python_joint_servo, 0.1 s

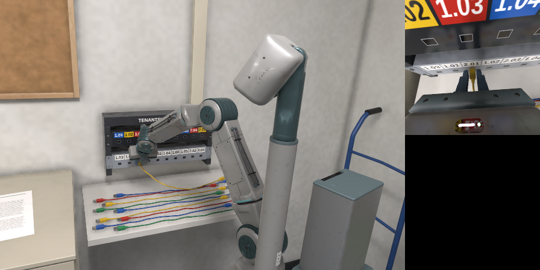R joints -1 28 10 94 -57 26 70, 733 28 132, 68 -20 -71, -28 -96 0, 18. Torso joints 373. Base. Camera -417 627 660, 74 -61 -30, -62 -78 5
arm.servo_j([-0.014, 0.486, 0.169, 1.648, -0.988, 0.451, 1.213])
arm.gripper.move(0.018)
torso.move(0.373)
base.move(0.000, 0.000, 0.000)

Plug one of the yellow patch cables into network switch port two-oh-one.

arm.servo_j([-0.014, 0.485, 0.170, 1.647, -0.987, 0.452, 1.212])
arm.gripper.move(0.025)
base.move(0.000, 0.000, 0.001)
